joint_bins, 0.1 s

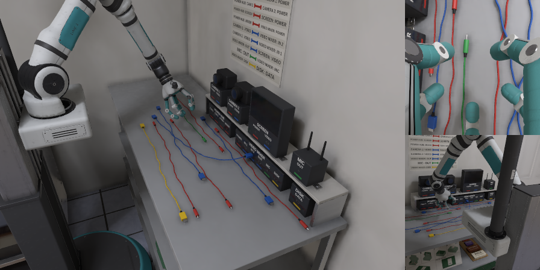R joints -28 37 112 -59 45 -49, 569 103 139, 33 -51 -80, -47 64 -61, 72, tips 0 -44 147, 42 -14 147, 26 36 146, -26 36 147, -42 -14 147. Torso joints 790. Base. Camera 175 -1009 755, 33 78 -53, 92 -40 0

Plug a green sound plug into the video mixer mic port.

134 129 123 141 127 121 116 128 128 128 128 128 128 128 128 128 128 128 128 128 128 128 128 128 128 128
